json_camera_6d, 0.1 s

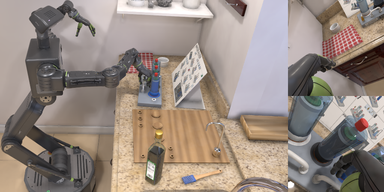R 4 -83 1782, -13 85 51, 99 13 4, 28, tips 16 25 124, 24 67 125, 7 68 125, -10 41 61, -22 40 55. L -417 -436 1939, -6 82 56, -97 8 -22, 96, tips 15 12 123, 21 -106 124, 4 -106 125, -13 -107 122, -28 -104 102. Base. Camera 1022, 7 -82 -57
{"right": {"position": [0.004, -0.083, 1.782], "rotation": [0.028, -0.514, 0.858, 0.991, 0.129, 0.044], "gripper": 0.028, "thumb": [0.016, 0.025, 0.124], "index": [0.024, 0.067, 0.125], "middle": [0.007, 0.068, 0.125], "ring": [-0.010, 0.041, 0.061], "little": [-0.022, 0.040, 0.055]}, "left": {"position": [-0.417, -0.436, 1.939], "rotation": [0.227, 0.562, -0.796, -0.972, 0.078, -0.223], "gripper": 0.096, "thumb": [0.015, 0.012, 0.123], "index": [0.021, -0.106, 0.124], "middle": [0.004, -0.106, 0.125], "ring": [-0.013, -0.107, 0.122], "little": [-0.028, -0.104, 0.102]}, "base": [0.000, 0.000, 0.000]}

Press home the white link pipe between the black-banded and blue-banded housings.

{"right": {"position": [0.003, -0.085, 1.781], "rotation": [0.028, -0.514, 0.857, 0.991, 0.129, 0.045], "gripper": 0.027, "thumb": [0.016, 0.025, 0.124], "index": [0.024, 0.067, 0.125], "middle": [0.006, 0.067, 0.125], "ring": [-0.010, 0.041, 0.063], "little": [-0.022, 0.040, 0.056]}, "left": {"position": [-0.417, -0.436, 1.939], "rotation": [0.227, 0.561, -0.796, -0.972, 0.078, -0.223], "gripper": 0.096, "thumb": [0.015, 0.012, 0.123], "index": [0.021, -0.106, 0.124], "middle": [0.004, -0.106, 0.125], "ring": [-0.013, -0.107, 0.122], "little": [-0.028, -0.104, 0.102]}, "base": [0.000, 0.000, 0.000]}
